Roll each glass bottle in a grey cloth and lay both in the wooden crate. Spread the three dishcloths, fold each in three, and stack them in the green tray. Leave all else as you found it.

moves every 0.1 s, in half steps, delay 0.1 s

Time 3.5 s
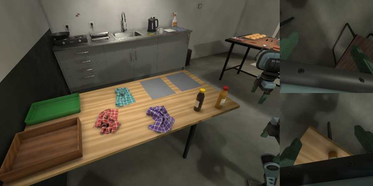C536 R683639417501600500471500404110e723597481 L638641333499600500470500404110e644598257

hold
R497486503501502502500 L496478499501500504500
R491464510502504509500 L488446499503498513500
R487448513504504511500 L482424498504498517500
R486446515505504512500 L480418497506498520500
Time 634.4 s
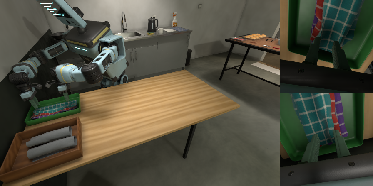C536 R320654428509599491537489408022e300595508 L363654445499599487462511592019e434588419

R497530514 L496530507
R499530506 L499530504
R500528502 L500530502
R500530502 L500530500
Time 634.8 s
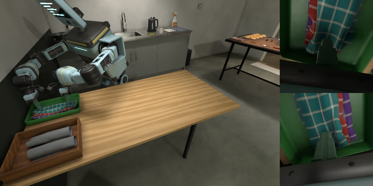C536 R319661430510599491536488408000e297599511 L363661446499599487464512592000e432590420

R500526502 L500524500
R500518500 L500518500
R500514500 L500514500
R500514500 L500514500
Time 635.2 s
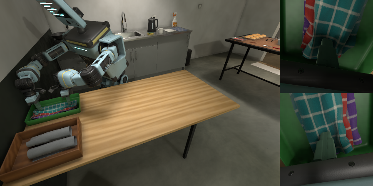C536 R319665431510599491536488408000e298601511 L363666446499599487464512592000e431594420

R500510500
hold
L500500500
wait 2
R498502500 L500502500
R500504500
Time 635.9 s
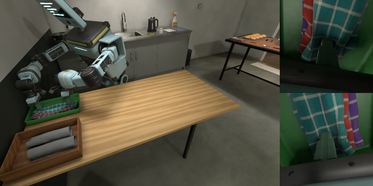C536 R319667431510599491536488408000e298602511 L363667446499599487464512592000e431595420

R500504500 L500502498
R500504500 L500502498
R500504500
R500504498500500502510 L500502500500500500510
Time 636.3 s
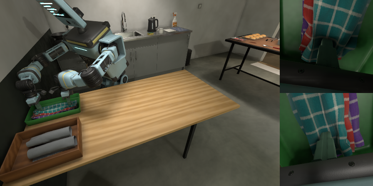C536 R319668431510599491536488408000e298603511 L363668446499599487464512592000e431595420

R501502496 L501502496
R504502493500500500519 L504502493500500500519
R504502491 L504500491
R504500491500500500509 L502500492500500498509
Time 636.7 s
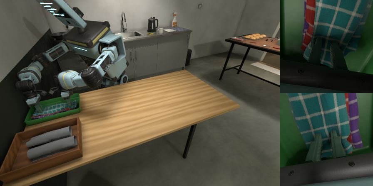C536 R319668430509599491536488408019e299603510 L363668445499599487464512592019e432595420

R504500491 L502500492
R502502492500500500510 L502502492500500500510
R502502492 L504502491
R504502491500500500509 L504502491500500500509
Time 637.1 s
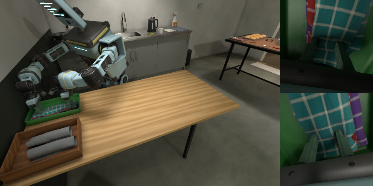C536 R320668428509599491536488408037e302603508 L364668443500599487464512592037e433595420

R504504491 L504500491
R504504491500500500509 L504502493500500500510
R502504490 L504502491
R504504491 L504502493
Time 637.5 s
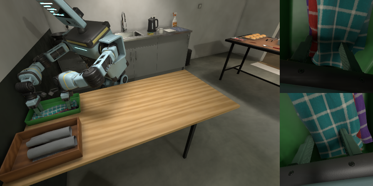C536 R321669426509599491537488408055e304603507 L364668441499599487464512592056e434595420

R501504494 L501502494
hold
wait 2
R500502500502502500500
R500500500507502504500
